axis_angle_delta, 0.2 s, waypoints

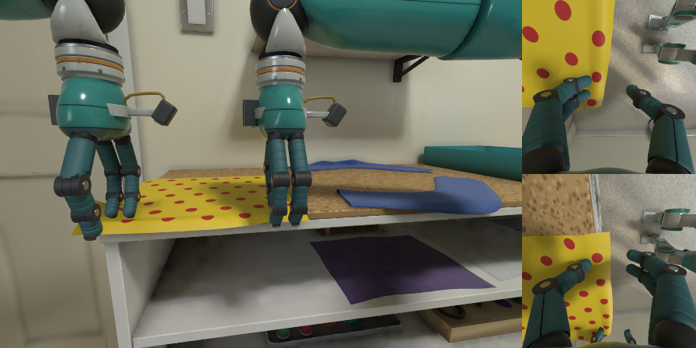R 464 -81 798, -5 0 -100, -100 0 5, 50, tips 0 -34 145, 12 33 146, -12 33 146. L 461 126 799, -5 0 -100, -100 -2 5, 50, tips 0 34 145, 12 -32 147, -12 -35 147. Base. Camera 179 -14 897, 97 -14 -19, -15 -99 0

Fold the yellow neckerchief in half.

right position: -0.1 0.0 -0.3; rotation: -0.08 0.98 0.19 0.8; gripper: 4.8; thumb: 0.0 0.2 0.0; index: 0.0 0.0 0.0; middle: 0.0 0.0 0.0
left position: -0.2 0.2 -0.4; rotation: 0.27 0.95 0.14 0.9; gripper: 4.9; thumb: 0.0 0.0 0.0; index: 0.0 0.1 -0.1; middle: 0.0 0.3 -0.1
base: 0.0 0.0 0.0
